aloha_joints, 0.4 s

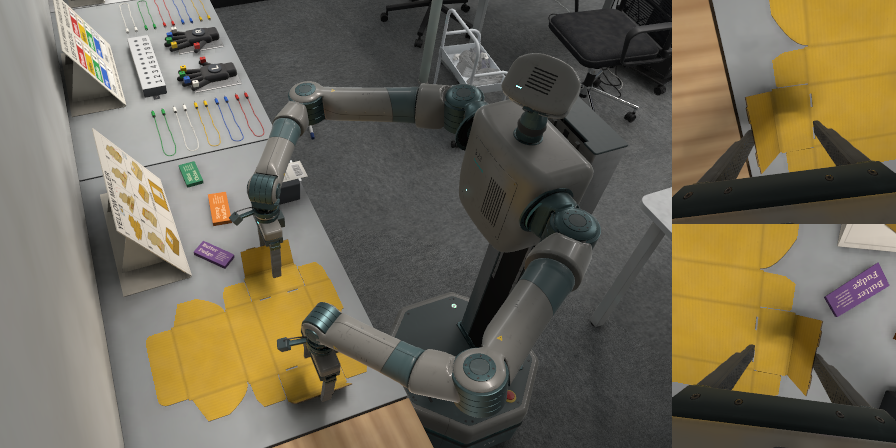R joints 81 37 -88 93 -96 84 -123, 646 -187 77, 0 7 -100, 0 -100 -7, 107. L joints 89 37 -101 93 91 -75 57, 647 193 75, 0 -7 -100, 1 -100 7, 107. Torso joints 720. Base. Camera 916 844 1427, -27 -60 -75, -93 37 4
[1.558, 0.638, -1.767, 1.625, 1.583, -1.302, 0.990, 0.83, 1.408, 0.637, -1.529, 1.625, -1.668, 1.460, -2.154, 0.84, 0.720, 0.000, 0.000, 0.000]

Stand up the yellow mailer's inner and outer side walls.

[1.520, 0.603, -1.830, 1.595, 1.534, -1.246, 1.009, 0.61, 1.366, 0.606, -1.580, 1.591, -1.725, 1.418, -2.145, 0.61, 0.719, 0.000, 0.000, 0.000]
